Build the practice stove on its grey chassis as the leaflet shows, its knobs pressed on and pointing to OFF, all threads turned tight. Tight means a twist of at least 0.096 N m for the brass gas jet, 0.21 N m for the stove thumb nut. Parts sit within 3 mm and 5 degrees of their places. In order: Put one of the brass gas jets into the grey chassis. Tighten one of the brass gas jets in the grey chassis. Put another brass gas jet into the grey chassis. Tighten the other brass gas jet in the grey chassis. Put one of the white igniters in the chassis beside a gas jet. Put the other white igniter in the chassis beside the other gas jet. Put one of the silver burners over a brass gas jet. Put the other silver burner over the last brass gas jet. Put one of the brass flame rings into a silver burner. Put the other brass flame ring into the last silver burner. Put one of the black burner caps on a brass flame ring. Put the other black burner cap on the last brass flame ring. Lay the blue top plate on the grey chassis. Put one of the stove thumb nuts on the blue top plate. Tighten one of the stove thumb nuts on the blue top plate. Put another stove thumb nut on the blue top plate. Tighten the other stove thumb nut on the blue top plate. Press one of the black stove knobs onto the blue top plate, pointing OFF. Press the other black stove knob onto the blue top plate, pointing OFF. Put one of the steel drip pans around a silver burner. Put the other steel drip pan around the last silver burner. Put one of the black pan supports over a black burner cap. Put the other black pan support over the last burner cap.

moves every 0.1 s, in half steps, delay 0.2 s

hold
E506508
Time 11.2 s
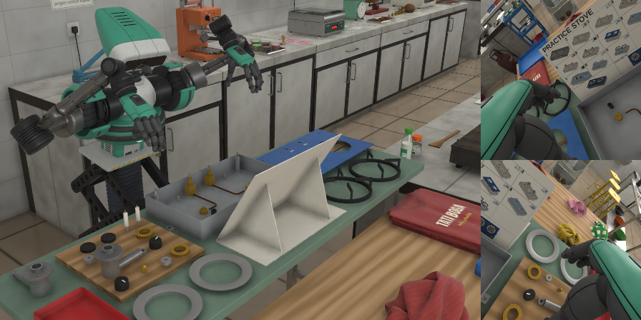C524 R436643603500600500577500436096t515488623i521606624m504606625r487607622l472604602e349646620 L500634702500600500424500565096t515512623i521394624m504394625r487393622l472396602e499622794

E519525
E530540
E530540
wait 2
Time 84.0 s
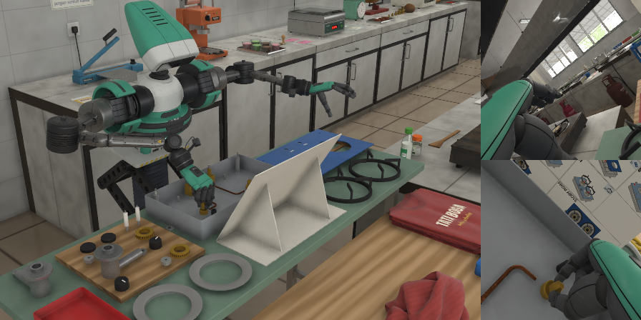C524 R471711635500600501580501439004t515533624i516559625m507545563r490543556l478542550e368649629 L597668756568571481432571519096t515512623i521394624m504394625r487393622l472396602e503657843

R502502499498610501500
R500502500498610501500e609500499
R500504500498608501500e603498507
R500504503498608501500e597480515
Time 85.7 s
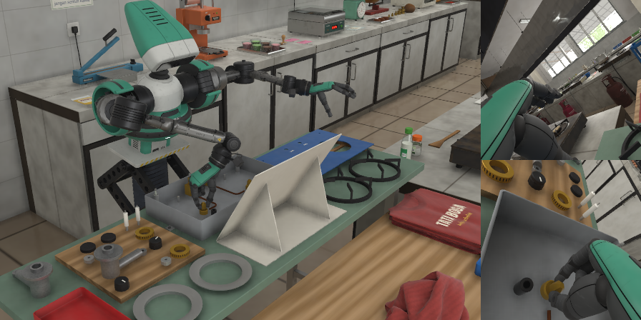C524 R471712636500600500410500457004t515534624i516559625m507545563r490543556l478542550e417635634 L597668756568571481432571519096t515512623i521394624m504394625r487393622l472396602e503656843

Rt500498500i500502500
Rt500497500i500503500
Rt500495500i499506500m500500503r500499502l500499501
Rm500499506r500498506l501498505
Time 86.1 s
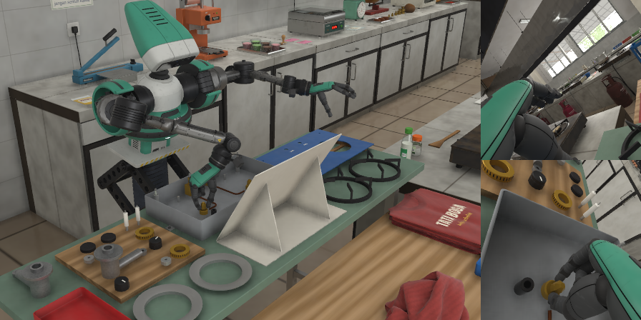C524 R471712635500600500410500457008t514531624i516562626m507545563r490543556l478542550e417635634 L598668756568571481432571519096t515512623i521394624m504394625r487393622l472396602e503656843

Rm500499504r500499504l500499504
Rm500499506r500497504l501499506
Rm500499505r500498504
Rm499500505l501499504
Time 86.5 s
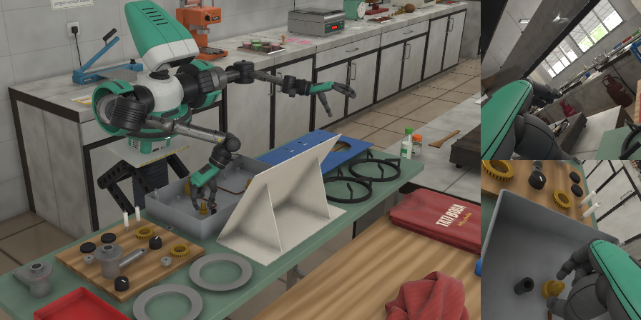C524 R471712635500600500410500457014t514526624i515567626m507544568r490541560l478540554e417635634 L597668756568571481432571519096t515512623i521394624m504394625r487393622l472396602e503656843

R500500500500484500500r500500502l500500502
R500500500500460500500r500500502l500500501
R500498500500432500500m500500501r500501501e479480497
R500498500500408500500r500501501
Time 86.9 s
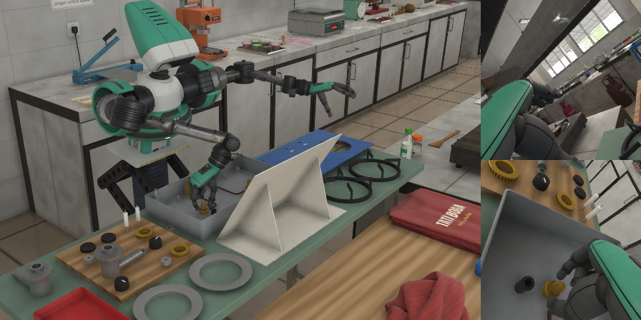C524 R471712635500600500413500450015t514526624i515568626m506544573r490539564l479539559e417635634 L598668756568571481432571519096t515512623i521394624m504394625r487393622l472396602e503656843

R498498501500392500500t501500500
R497500500500388500500r500500501
R500498500500388500500
R500498500500390500500e390530475
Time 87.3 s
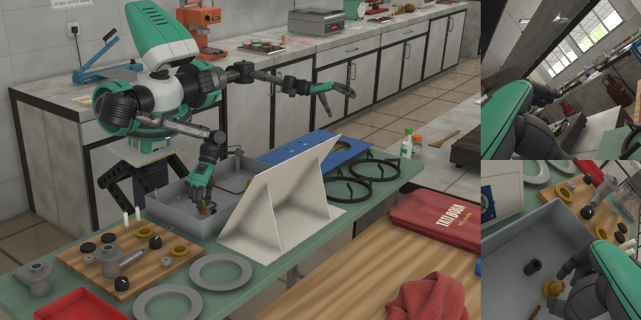C524 R471712635500600500464500407015t515526624i515568626m506543574r490540566l479539559e409631632 L598668756568571481432571519096t515512623i521394624m504394625r487393622l472396602e503656843

R500498500500390500500e378554477
R499500498500390500500
R499500498502390499500
R497500500502392499500
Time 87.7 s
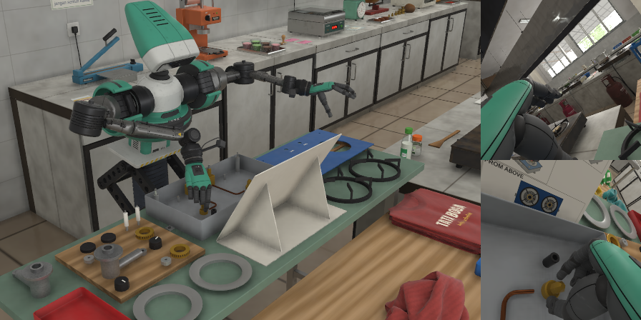C524 R471712636499600500543500410015t515526624i515568626m506543574r490540566l479539559e388636628 L598668756568571481432571519096t515512623i521394624m504394625r487393622l472396602e503657843

R499500498502398499500
R500500497502410499500
R500500497503418500500
R500500497503422500500
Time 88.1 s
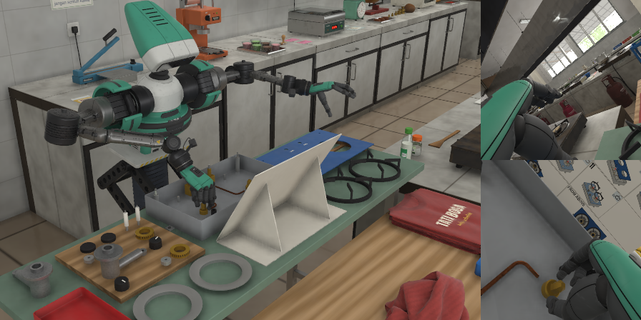C524 R471712636499600499593501464015t515526624i515568626m506543574r490540566l479539559e368643630 L597668756568571481432571519096t515512623i521394624m504394625r487393622l472396602e503657843

R500498497502424499500
R500498497502424499500
R500500500500416500500
R501500502502406499500
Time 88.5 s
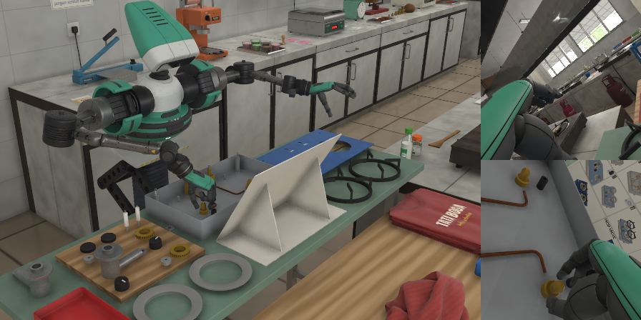C524 R471712636499600499598501519015t515526624i515568626m506543574r490540566l479539559e366645630 L597668756568571481432571519096t515512623i521394624m504394625r487393622l472396602e503657843

R501500502503400500500e571502485
R501500502503394500500
R500498503502388499500e597498491
R500500503500386500500
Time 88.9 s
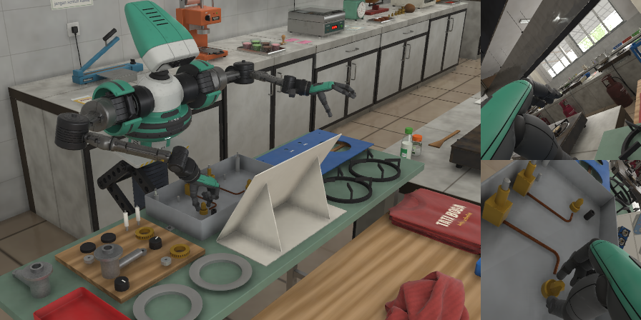C524 R471712636499600500564501577015t515526624i515568626m506543574r490540566l479539559e376646627 L597668756568571481432571519096t515512623i521394624m504394625r487393622l472396602e503657843

R498498501500388500500
R498500501500388503500e598502511
R498500501498388501500
R500500500498388501500e581492521
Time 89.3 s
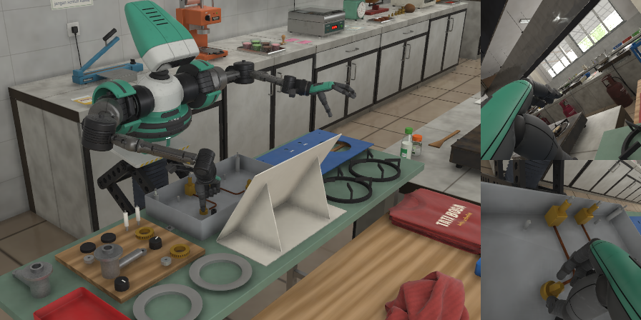C524 R471711636501600500489500599015t515526624i515568626m506543574r490540566l479539559e396647627 L598668756568571481432571519096t515512623i521394624m504394625r487393622l472396602e503657843

R499500498498398501500
R499498498498418501500
R497500500498446501500
R499500498498474501500
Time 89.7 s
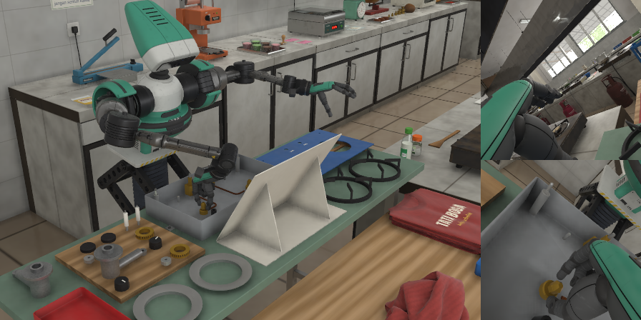C524 R471712636500600501424500565015t515526624i515568626m506543574r490540566l479539559e412646630 L598668756568571481432571519096t515512623i521394624m504394625r487393622l472396602e503656843

hold
hold
R500498500
Rt500504500i501494500
hold
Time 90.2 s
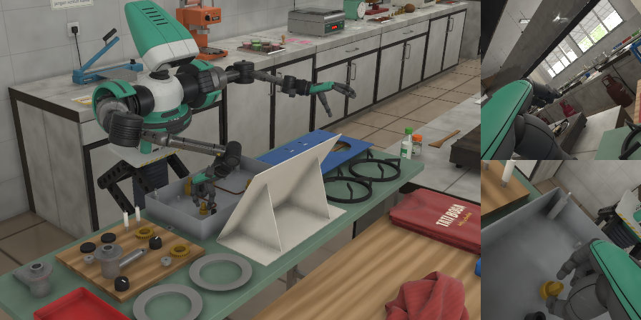C524 R471712636499600500413499550015t515526624i515568626m506543574r490540566l479539559e415646631 L597668756568571481432571519096t515512623i521394624m504394625r487393622l472396602e503656843

Rt500504500i501494500
Rt500504500i500494500
Ri500494500
Rt500499500
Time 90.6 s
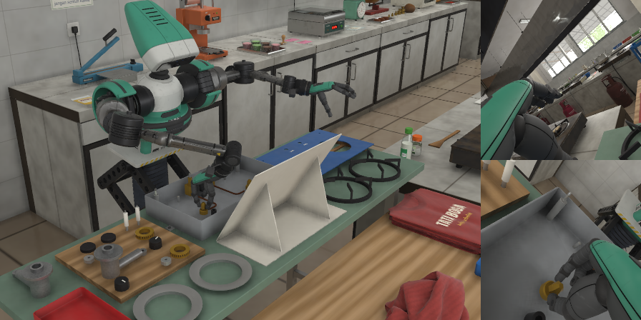C524 R471711636499600500414500550007t515530624i516561626m506544574r490540566l479539559e415646631 L598668756568571481432571519096t515512623i521394624m504394625r487393622l472396602e503656843

Rt500504499i501494498m500500499r500500499
Rt501511497i502489496m500500497r500500497l500500498
Rt501515495i502486494l501500497
Rm500500497r500500497
Rt502515496i503485495m500500497r500500497l501501497
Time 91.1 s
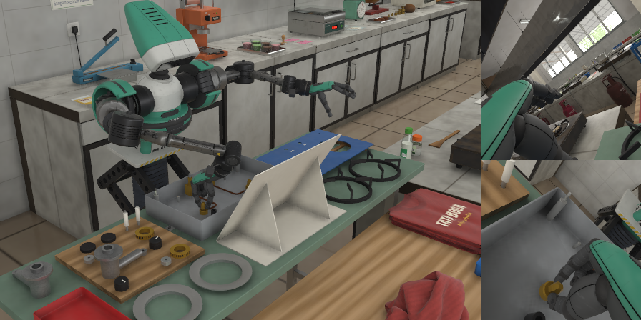C524 R470711636499600500414500550006t515530624i516558626m506544574r490540566l479539559e415646631 L597668756568571481432571519096t515512623i521394624m504394625r487393622l472396602e503656843

Rt502514496m500500497r500500497
Rm500500497r500500497l500500498
Rm500500497r500500497l500500498
hold
